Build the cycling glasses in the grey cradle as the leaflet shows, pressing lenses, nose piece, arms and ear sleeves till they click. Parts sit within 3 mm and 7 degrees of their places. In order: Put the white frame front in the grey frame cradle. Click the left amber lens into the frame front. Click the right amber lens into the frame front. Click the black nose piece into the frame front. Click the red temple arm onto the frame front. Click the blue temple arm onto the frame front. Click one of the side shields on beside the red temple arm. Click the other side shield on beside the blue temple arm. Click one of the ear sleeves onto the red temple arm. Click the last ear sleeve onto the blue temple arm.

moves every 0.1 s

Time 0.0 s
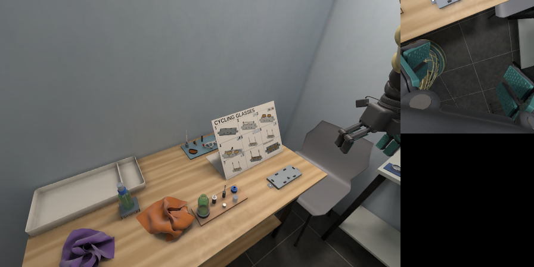C536 R625588349500600500600500491112e540467292

hold
B501500505
B504500519
R499500501 B508500536
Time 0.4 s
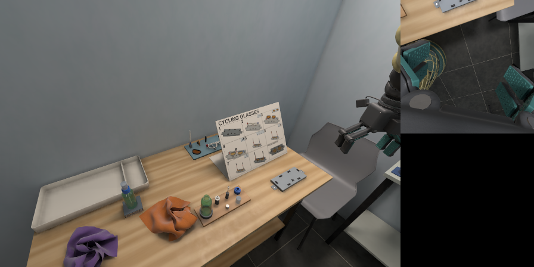C536 R625587349499600501600501491112e540467291

R497500503 B511500550
B513501560
B513501564
R499499500 B513501560
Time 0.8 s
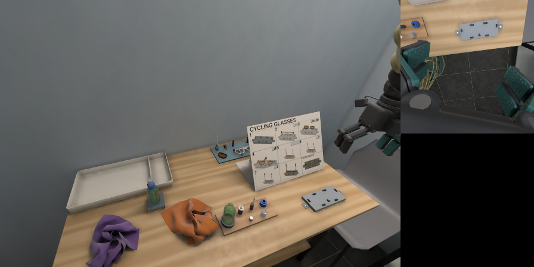C536 R625587349500600500600500491112e541467290

B512501553
B509500541
B505500523
R501499497
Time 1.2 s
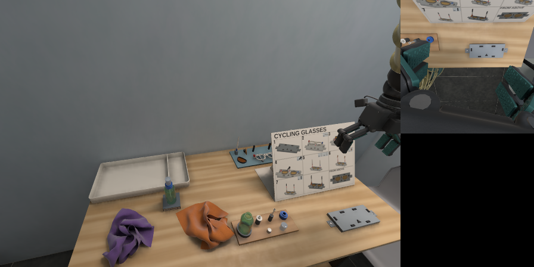C536 R625587349500600500600500491112e540467291

R502499496
hold
R500500501
hold
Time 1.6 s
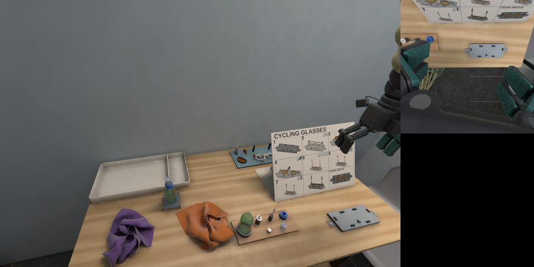C536 R625587349500600500600500491112e540467291

hold
hold
hold
hold
R497494507500499500500
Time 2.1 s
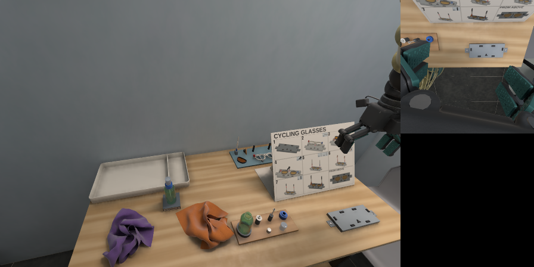C536 R625587349500600500600500491112e540467292

R494490517500498500500
R489494531500496500500
R484499545500495500500e495512519
R482503551500494500500e495516524
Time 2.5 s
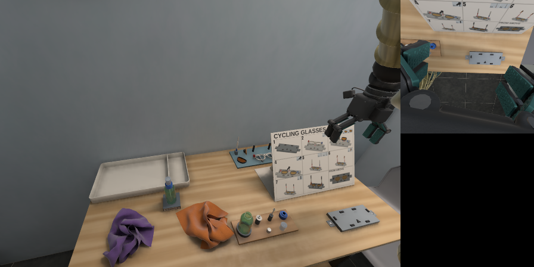C536 R621585362500600500600500496112e538470296

R482503553500494500500
R481502552500494500500
R482503552501494500500e509512518
R482505552501494500500e516510516
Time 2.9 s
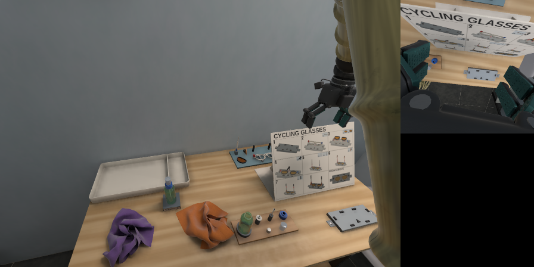C536 R613586385500600499600500506112e539476306

R483508552501494500500e514514520
R483513551501494500500e508520526
R483520549501495501500e506524528
R484528545501495501500e506527529
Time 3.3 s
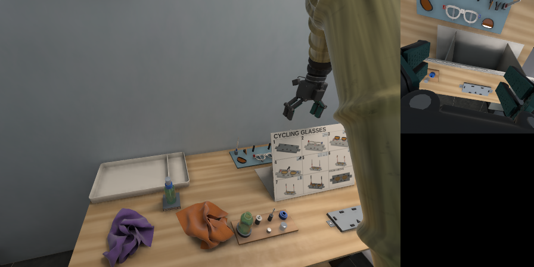C536 R605592407500600499599500514112e543485317

R487536539501495500500
R490543532501496500500
R492548525502497500500
R494552517e504528522
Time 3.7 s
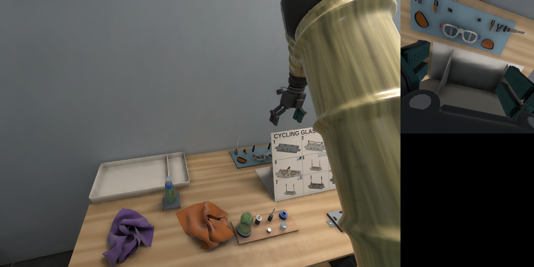C536 R600610422500600499598500520112e546498329

R496551510501499500500e503527520
R498542505e504520515
R500530502e504513510
R500515499
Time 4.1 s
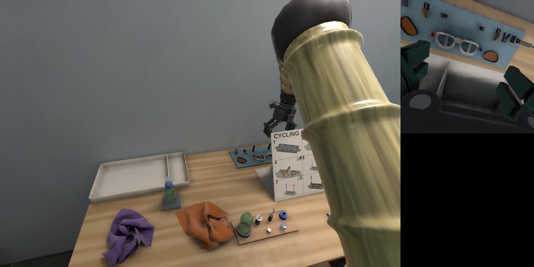C536 R599628425500600499598500521112e547508336

hold
hold
hold
hold
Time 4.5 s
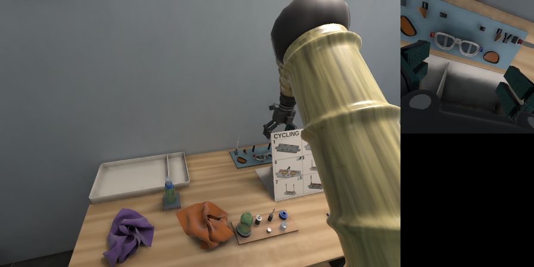C536 R599629425500600500598500521112e547508337

R508508506500500500460
R515519511500500500460
R520533515500501500460
R520541515501501500460
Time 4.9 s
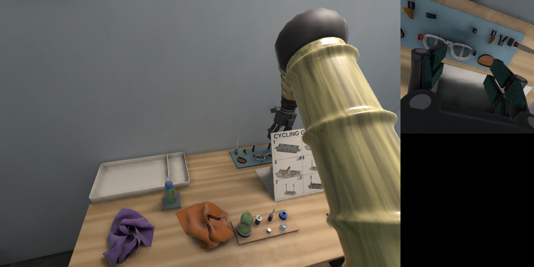C536 R604637429500600500598500521068e553515341

R513537510501500500460e513529515
R505527504501500500466
R501514500
R500504499
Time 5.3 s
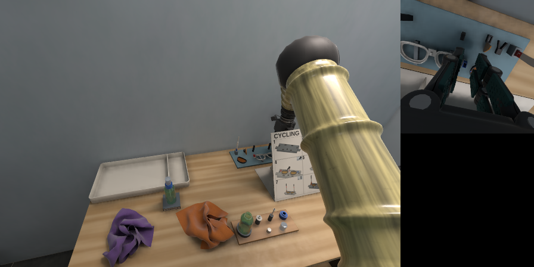C536 R608649432500600500598500520022e557524346

hold
hold
hold
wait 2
R499499500
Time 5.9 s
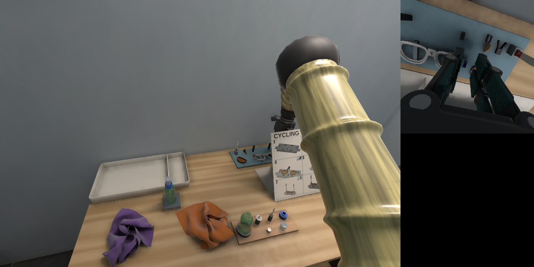C536 R608649432500600501598500520022e557524346

hold
hold
hold
R500507500
R500514500
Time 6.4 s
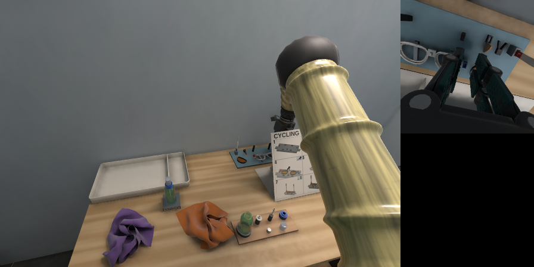C536 R608650432500600501598500520022e557525346

R499517500
R499515500
R499512500
R500508500
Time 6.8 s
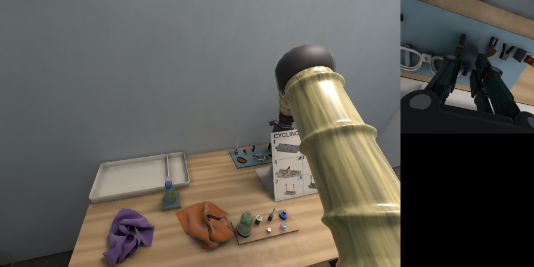C536 R608657432500600500598500520022e558529348

R500504500
hold
hold
R499499500500500500478
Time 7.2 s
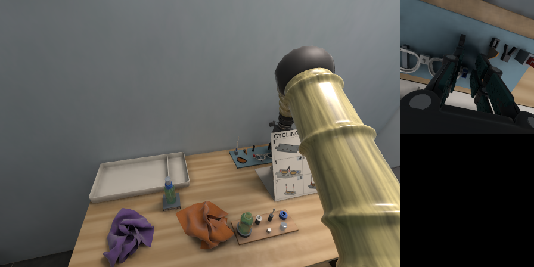C536 R608658432500600501598500520022e558529348

hold
R500500500
hold
hold
hold
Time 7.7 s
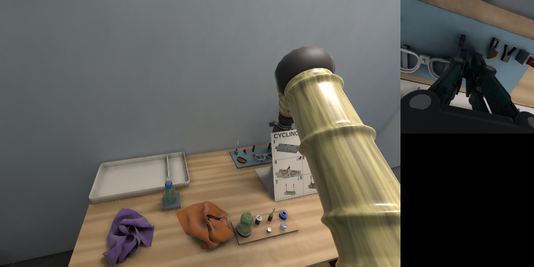C536 R608658432500600500598500520008e558529348

R500489500
R500477499
R500462499e492479491
R500453498
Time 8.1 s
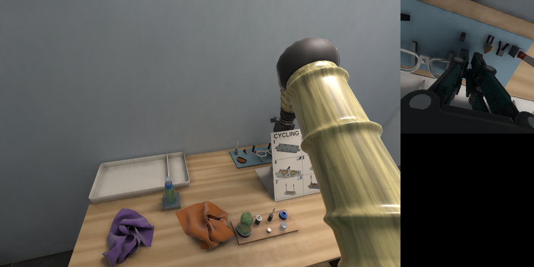C536 R608649432500600501598500520008e556524346

R501447497
R503447496
R505446494e495473484
R505446493
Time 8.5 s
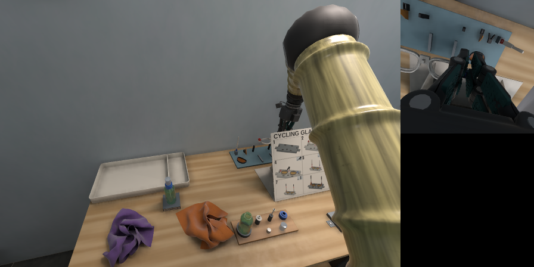C536 R609626430500600501598500520008e554511339

R505447491
R508448488
R511449485e499475481
R513451482
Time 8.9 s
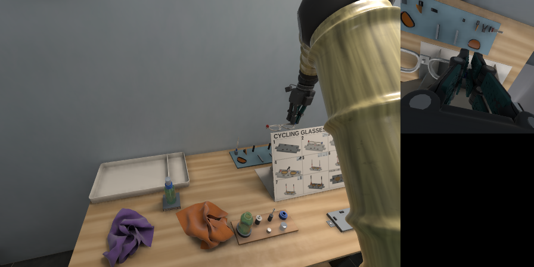C536 R613603425500600501598500520008e554499330

R515454478
R519457473
R524463468e504476477
R526470465
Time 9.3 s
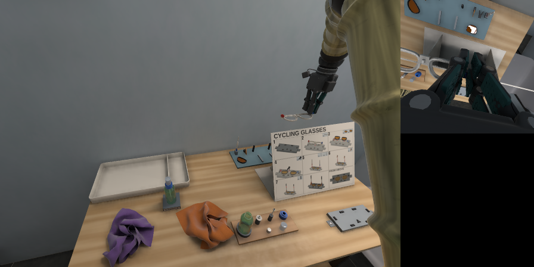C536 R621584413500600501598500520008e556487320

R527478461
R530485458
R531494457
R532500456e512486482
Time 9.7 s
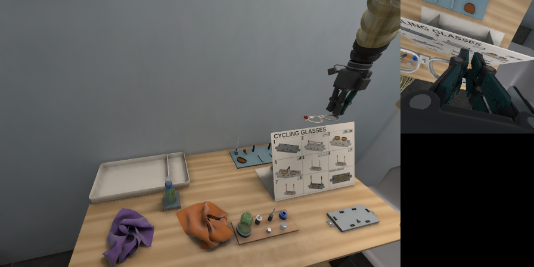C536 R634578396500600501598500520008e561477309

R531506457
R530510458
R530516458
R529520459
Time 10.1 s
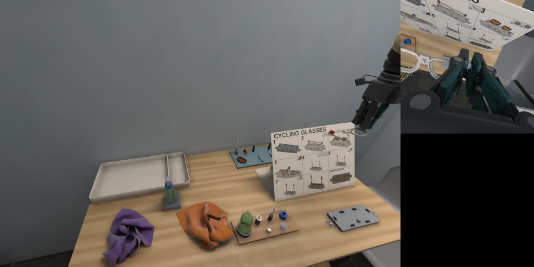C536 R648582377500600501598500521008e569472302

R527526462
R525530465e520501496
R523535468e521504500
R520540472e524506502
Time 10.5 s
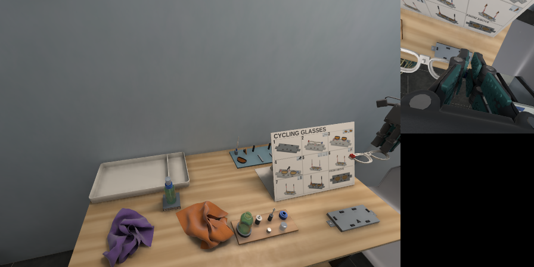C536 R659595361500600501598500520008e579472299

R517544476e526509504
R515546479e527512506
R512548483e527515509
R510550487e527518511
